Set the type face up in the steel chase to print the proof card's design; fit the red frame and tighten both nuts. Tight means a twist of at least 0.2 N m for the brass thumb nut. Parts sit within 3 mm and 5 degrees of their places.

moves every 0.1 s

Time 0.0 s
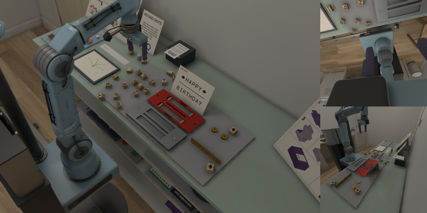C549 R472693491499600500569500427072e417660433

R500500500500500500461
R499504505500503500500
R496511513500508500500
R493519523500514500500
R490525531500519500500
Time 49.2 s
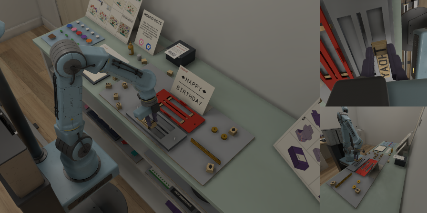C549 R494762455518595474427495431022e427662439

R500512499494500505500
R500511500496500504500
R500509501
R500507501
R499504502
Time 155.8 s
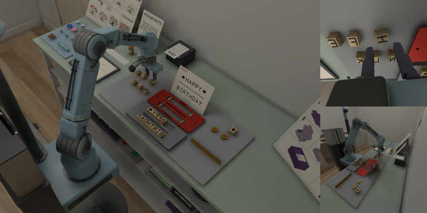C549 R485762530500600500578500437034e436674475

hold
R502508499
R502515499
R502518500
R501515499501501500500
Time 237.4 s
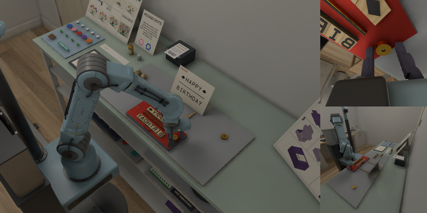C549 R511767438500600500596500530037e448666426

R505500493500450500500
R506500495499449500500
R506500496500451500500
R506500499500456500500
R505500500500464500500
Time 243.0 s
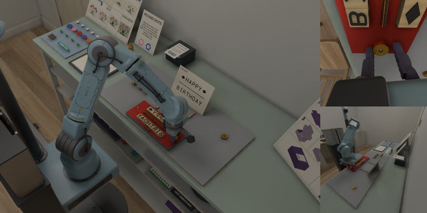C549 R514768437500600500556500583033e450675467

hold
R500497500e499500503
R499494499500499500500e498500505
R499487499500496500500e495499504
R501482499500491500500e493499503
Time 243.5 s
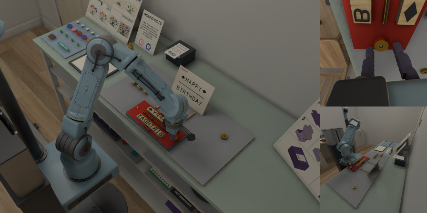C549 R514764437500600500552500585033e449675468

R506481501500479500500e495498497
R511483502500466500503e499494487
R518488504500458500500e506494481
R524494505500455501500
R527499506499453501500
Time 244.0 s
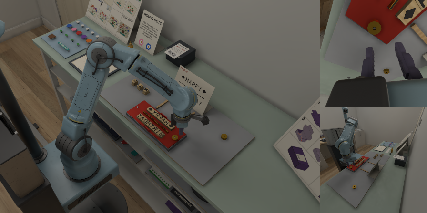C549 R523757439499600500485500599036e450673462

R527501506499452500500
R527502506500452500500
R527503506500453500500
R527503506500453500500
R527503506500452500500
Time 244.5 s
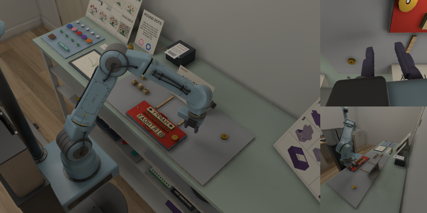C549 R537759442500600500413500550036e462676456

R527503506500452500500
R527504506500452500500
R526503506500453500500
R526503506500453500500
R527503507500453500500
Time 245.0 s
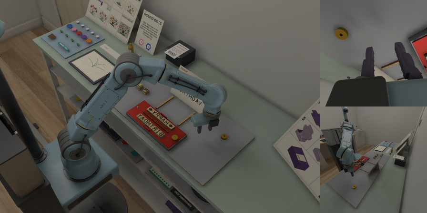C549 R552760445500600500407500463036e473682450

R527503506499452500500
R527503506499452500500
R526504506500453500500
R524506505500457500500
R520506504500463500500
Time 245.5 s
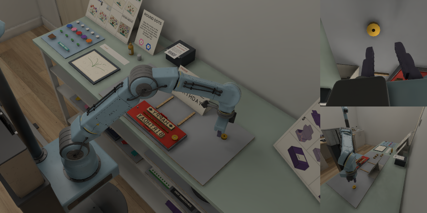C549 R566763448499600500467500405036e486692445

R513508504500474500500
R508510502500483499500
R503507501500492499500
hold
R500500500
hold
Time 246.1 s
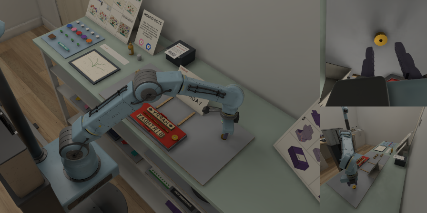C549 R569766449500600500489500401036e489695443

R500501500
R500506501
R500513502
R500515502
R500514500
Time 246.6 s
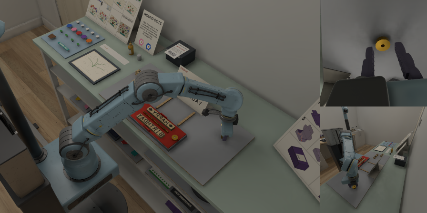C549 R569771450500600500489500401036e490697444

R500509499
R500505498500500500482
R500502498
hold
hold
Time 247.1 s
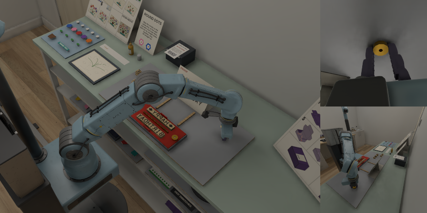C549 R569773449500600500489500401025e491697444

hold
hold
R500499500500499500490
R500491500500497500500
R499479500500493500500
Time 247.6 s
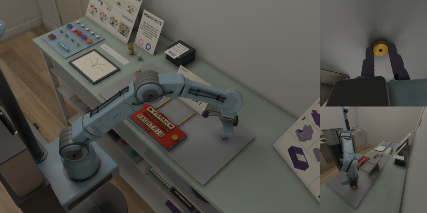C549 R569770449500600500492500400024e490697443

R495469502500480500500
R490465504500466501500
R477473507500458501500
R464484512500454500500
R456493515500453500500
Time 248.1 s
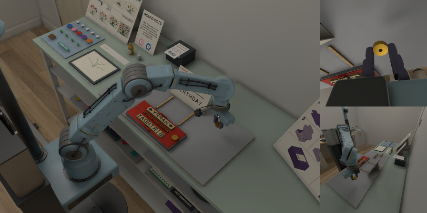C549 R556757453500600500558500419024e481686439

R454498515500453500500
R454501515500452500500
R454500515499453500500
R455501516499453500500
R454500516500453501500
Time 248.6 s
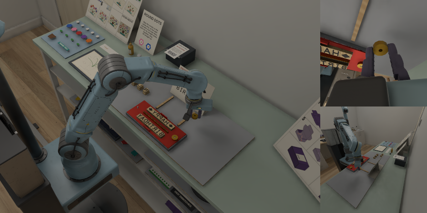C549 R531757462500600500600500496024e463673436

R454501515500452501500
R455500515500453500500
R454500515500452500500
R454500515500453501500
R455501516500453501500
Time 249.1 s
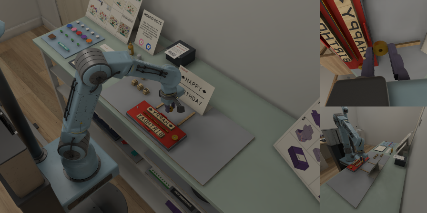C549 R506758470500600500565500576024e447666434

R455501516500453500500
R454501515500453500500
R455500515500453501500
R459501514500457501500
R465501513500463500500
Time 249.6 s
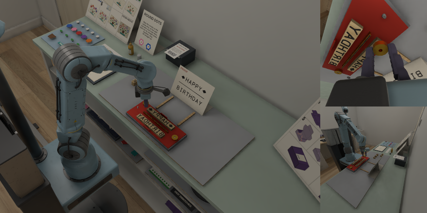C549 R482758477500600500485500599024e431662434

R474503509500474500500
R482505506500484501500
R491504504500492501500
hold
hold
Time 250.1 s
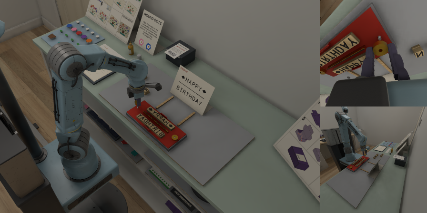C549 R475760480500600500464500593024e427661435

hold
R500506500
R499512500500500501500e513502498
R499512500
R500509500
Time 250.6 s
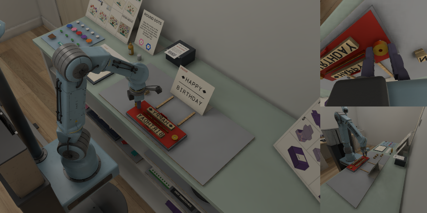C549 R475764480499600500464500593024e431662434

R500506501
R500505500
R500503500
R500503500
hold
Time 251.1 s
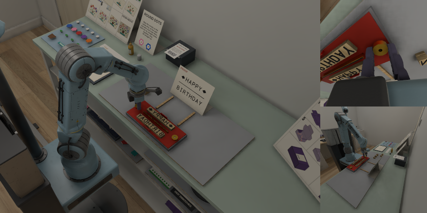C549 R475766480499600500464500593024e433662435

R500502500
hold
hold
R498500499501515499500
R496500499501532499500
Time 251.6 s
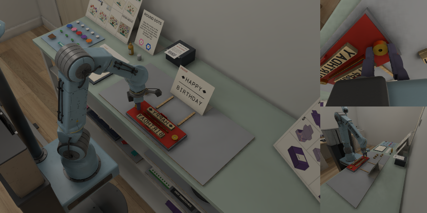C549 R475766480500600500479500598024e433662435

R495500499500543499500
R494500500500548500500
R494500501501550500500
R494500502501549500500
R495500503501549500500
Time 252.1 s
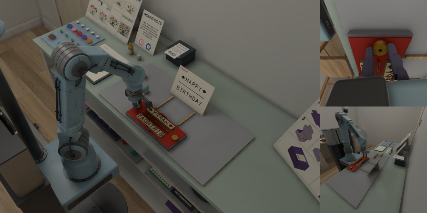C549 R472767480500600500563500577024e430661436

R495500504501549500500
R496500504501548500500
R497500505501548500500
R497500505501548500500
R498500505501547500500
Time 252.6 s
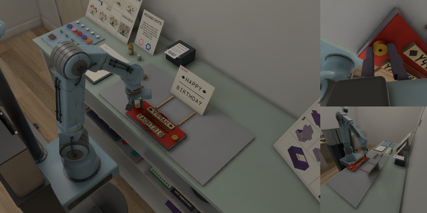C549 R471767482500600500600500498024e429661437

R499499505501548501500
R500499505501548501500
R501500505501549501500
R502500505500549501500
R502500504500549501500
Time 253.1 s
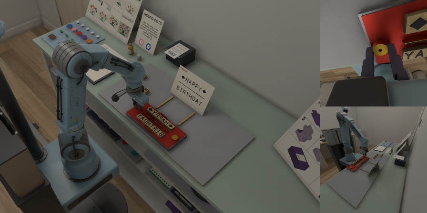C549 R472767485500600500560500420024e430662439

R503500503501550501500
R504500503501551501500
R504500502501551501500
R504500501501552501500
R504500500501552500500
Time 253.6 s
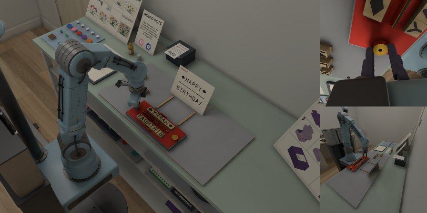C549 R474767486500600499469499405024e432662441

R504500499501553500500
R504500497502553500500
R503500497502552500500
R502500496501553500500
R502500495501554500500
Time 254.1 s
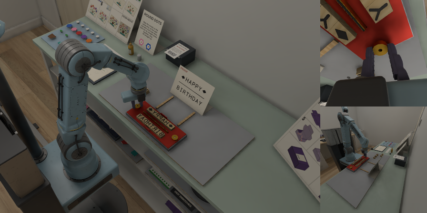C549 R477767484500600500403500475024e431662442

R500500495501552500500
R499500495501551500500
R498500495501551500500
R497500495501551500500
R497500496501549500500
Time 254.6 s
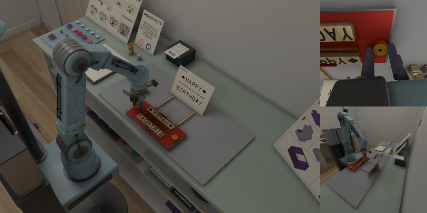C549 R476767481500600500424500566024e430662441

R497500497501534500500
R498500499501517500500
R499500500501507500500
R499500500501504500500
R499500500501504500500e495500505
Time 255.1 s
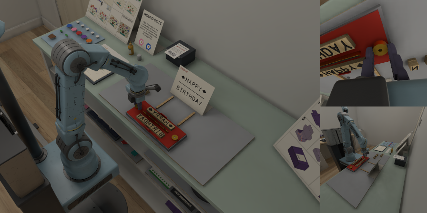C549 R476767480500600500445500583024e429662441

R499500500500505500500e492500508
R499500500500505501500e492500509
R499500500500505501500e493500508
R499500500500505500500e493500508
R499500500501505500500e494500507
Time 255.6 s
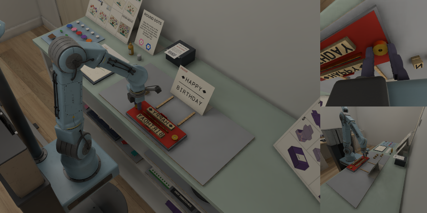C549 R475767480500600500453500588024e425662445

R499500500500504500500
R499500500500504500500e494501507
R499500499501505500500e493501508
R499500499500505500500
R499500499500505501500e495501507
